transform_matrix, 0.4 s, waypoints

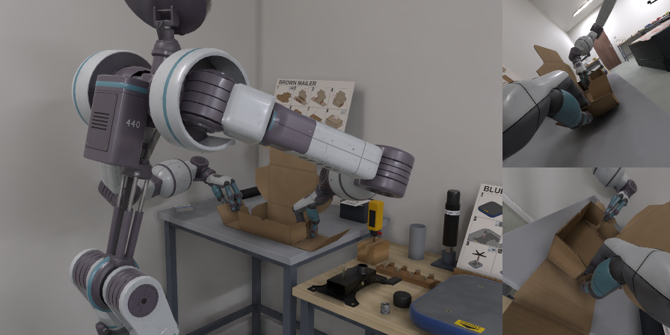R 671 12 23, 19 0 -98, -7 100 -1, 0, tips 19 44 153, 27 60 153, 6 63 152. L 624 364 52, 5 -52 -85, -9 85 -52, 0, tips 21 -48 153, 29 -66 155, 6 -67 154. Base. Camera -732 -1121 637, 69 70 -21, 71 -70 0
right matrix: -0.979 -0.070 0.189 0.671 -0.071 0.997 0.004 0.012 -0.189 -0.009 -0.982 0.023; gripper: 0.000; thumb: 0.019 0.044 0.153; index: 0.027 0.060 0.153; middle: 0.006 0.063 0.152
left matrix: -0.995 -0.089 0.048 0.624 -0.101 0.849 -0.518 0.364 0.005 -0.520 -0.854 0.052; gripper: 0.000; thumb: 0.021 -0.048 0.153; index: 0.029 -0.066 0.155; middle: 0.006 -0.067 0.154
base: 0.000 0.000 0.000

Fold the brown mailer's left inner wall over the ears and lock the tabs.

right matrix: -0.982 -0.072 0.174 0.669 -0.072 0.997 0.003 0.012 -0.174 -0.010 -0.985 -0.002; thumb: 0.025 0.072 0.143; index: 0.028 0.048 0.147; middle: 0.006 0.058 0.150
left matrix: -0.995 -0.090 0.038 0.630 -0.098 0.900 -0.425 0.325 0.004 -0.427 -0.904 0.103; thumb: 0.024 -0.067 0.147; index: 0.029 -0.050 0.149; middle: 0.007 -0.062 0.151
base: 0.000 0.000 0.001
